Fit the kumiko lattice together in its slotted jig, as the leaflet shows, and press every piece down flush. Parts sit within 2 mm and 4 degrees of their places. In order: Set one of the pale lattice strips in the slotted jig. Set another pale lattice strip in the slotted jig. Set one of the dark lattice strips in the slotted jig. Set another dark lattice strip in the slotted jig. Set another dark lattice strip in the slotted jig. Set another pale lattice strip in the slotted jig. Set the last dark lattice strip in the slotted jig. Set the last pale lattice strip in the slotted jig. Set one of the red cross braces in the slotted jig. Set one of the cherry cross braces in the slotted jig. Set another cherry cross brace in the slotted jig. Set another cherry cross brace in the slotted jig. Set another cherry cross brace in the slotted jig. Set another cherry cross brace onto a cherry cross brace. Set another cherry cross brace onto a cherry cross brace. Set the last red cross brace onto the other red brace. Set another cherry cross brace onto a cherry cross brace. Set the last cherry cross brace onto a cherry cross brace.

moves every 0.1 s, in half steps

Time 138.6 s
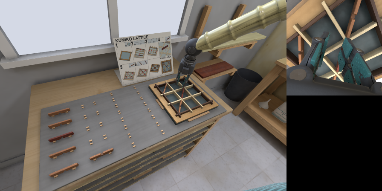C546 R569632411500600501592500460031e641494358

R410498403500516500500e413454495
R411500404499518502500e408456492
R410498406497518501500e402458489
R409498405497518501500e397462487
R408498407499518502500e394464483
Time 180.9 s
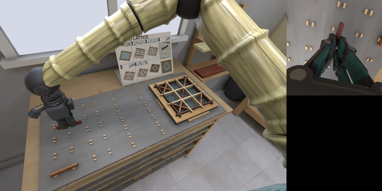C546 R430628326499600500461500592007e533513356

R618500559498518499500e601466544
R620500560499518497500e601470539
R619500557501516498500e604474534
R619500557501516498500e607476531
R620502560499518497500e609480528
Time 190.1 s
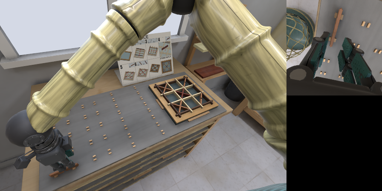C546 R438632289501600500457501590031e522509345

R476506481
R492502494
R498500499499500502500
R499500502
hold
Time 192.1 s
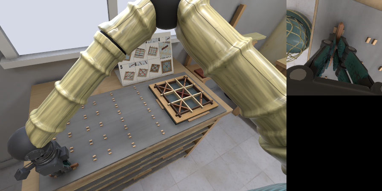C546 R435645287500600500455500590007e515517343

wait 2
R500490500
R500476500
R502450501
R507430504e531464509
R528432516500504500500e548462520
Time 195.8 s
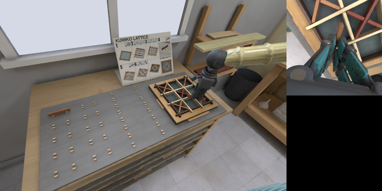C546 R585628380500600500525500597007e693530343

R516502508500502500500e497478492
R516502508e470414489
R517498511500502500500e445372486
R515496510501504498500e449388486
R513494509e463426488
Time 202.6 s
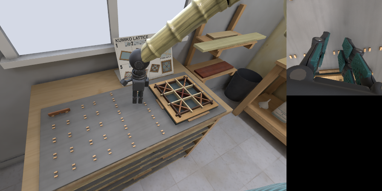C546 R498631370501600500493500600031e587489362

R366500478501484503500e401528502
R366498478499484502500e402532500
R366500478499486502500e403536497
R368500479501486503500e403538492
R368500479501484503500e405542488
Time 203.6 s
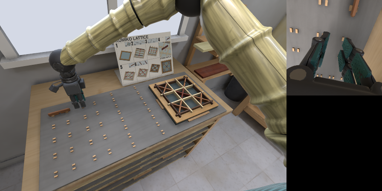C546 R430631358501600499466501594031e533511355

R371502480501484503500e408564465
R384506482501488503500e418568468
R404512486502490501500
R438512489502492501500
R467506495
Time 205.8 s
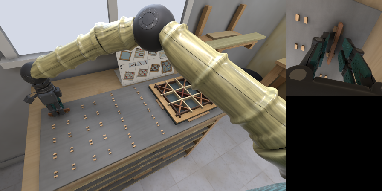C546 R401644354500600499455500589031e510534346

R501508498
R500504500
hold
R500500500500500500470
hold
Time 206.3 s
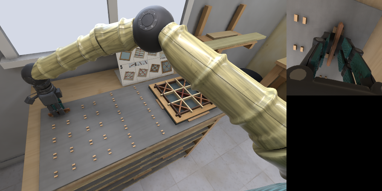C546 R401645354500600499455500589028e509534346

hold
hold
hold
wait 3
R501490498e504502506
R501476498e507490504
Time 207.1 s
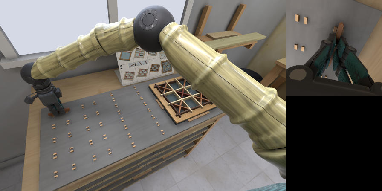C546 R401644354500600500455500589007e510534346

R502450501e512470499
R507428504500502500500e520456501
R530430511500504500500
R556448521498506499500
R584472533498510499500
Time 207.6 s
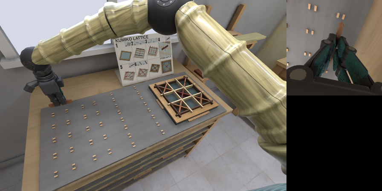C546 R408629356499600500458500591007e518522349

R605490541498514499500e581450543
R616498545498514499500e591454546
R620500546498514499500e593458542
R620500546499516497500e594460536
R620500546501516498500e592462530
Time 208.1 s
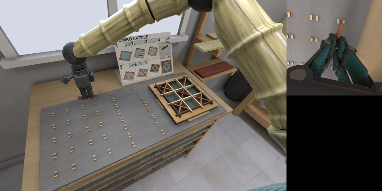C546 R441628369499600500472500596007e542509359

R621500545501514498500e594464527
R621498545499514497500e595470525
R620498546498516499500e594474522
R620500546498516499500e596476519
R620500546501514498500e596478514
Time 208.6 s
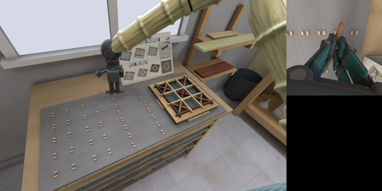C546 R470628381499600499484500599007e568501366

R620500546501514498500e595482512
R620500546499516497500e596486510
R620500546499516497500e597488506
R620500546501514498500e597490502
R618500546501514498500e597492499
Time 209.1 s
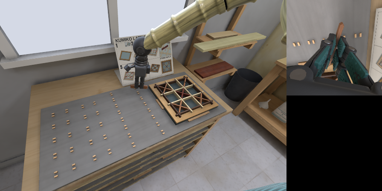C546 R506628395499600500499500600007e595497368

R619500544500514500500e597496497
R618500546498514499500e597500495
R618500546499516497500e597504490
R620500546501516498500e596506487
R620498546501514498500e595506485
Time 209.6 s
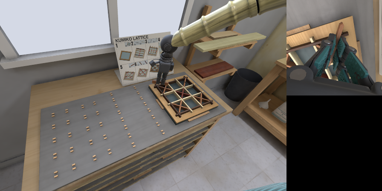C546 R539628407499600500514501599007e623498366

R618498546501514498500e591510483
R618500546501516498500e589514479
R618500546501516498500e585516478
R616502545499514497500e580518479
R609506541499514497500e570520481
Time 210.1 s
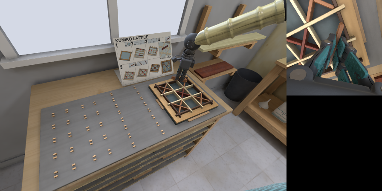C546 R570628420499600499527501596007e648502361

R584516533501510498500e548520488
R558524522502506496500e527518496
R530520512502504496500
R509512504
hold
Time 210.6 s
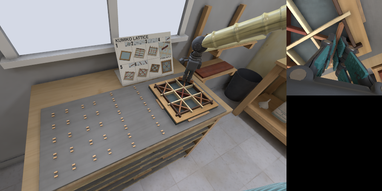C546 R581633424500600500532500595007e656506359

R498500499
hold
hold
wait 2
R496498498
hold
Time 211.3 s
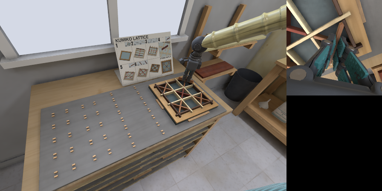C546 R581633424500600500532500595007e656506360

hold
R499498497
hold
hold
R498504499
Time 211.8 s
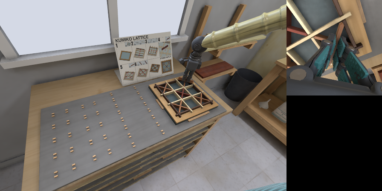C546 R581633424500600500531500595007e655506360

R498508499
R500508500
R501508498
R499508497
R498508499
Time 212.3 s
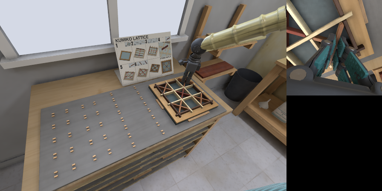C546 R581636424500600500532500595007e655507360

R498508499
R501510498
R501510498
R498510499
R498508499
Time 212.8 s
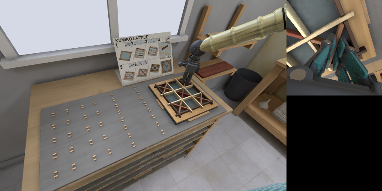C546 R581639424500600500532500595007e654508362

R498508499
R500508500
R500508500
R499510497
R498498499
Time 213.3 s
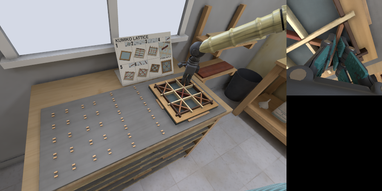C546 R581641424500600500532500595007e653509362

hold
R500500500
hold
hold
hold
R499498497500500500511
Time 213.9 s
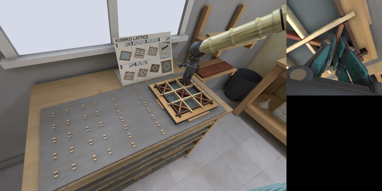C546 R581641424500600500532500595007e653509362

hold
hold
hold
hold
R498494499
R498484499
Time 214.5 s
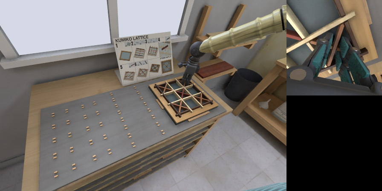C546 R581640424500600500532500595018e653508362

R498460495
R500432487500500500540e523474471
R498412463500500500540e533462456
R495404433500500500540e538448443
R493402407498500499538e539440430
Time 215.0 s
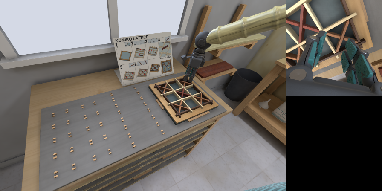C546 R581622416499600500531500595056e660499352

R493404389e541440422
R495418390e537448427
R495440406e528458440
R496466436498500499500e515474461
R496486467e507490481
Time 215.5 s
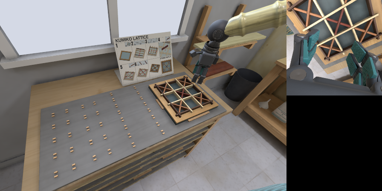C546 R580603391499600501531499595070e669487335

R497496487e502498496
Re499500502
hold
hold
hold
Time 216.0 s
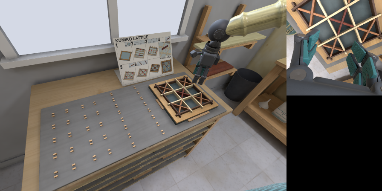C546 R580603390500600500531500595070e669486334

hold
hold
hold
hold
hold
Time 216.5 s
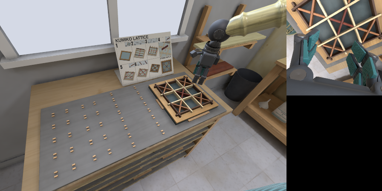C546 R580603390500600500531500595070e669486334

done
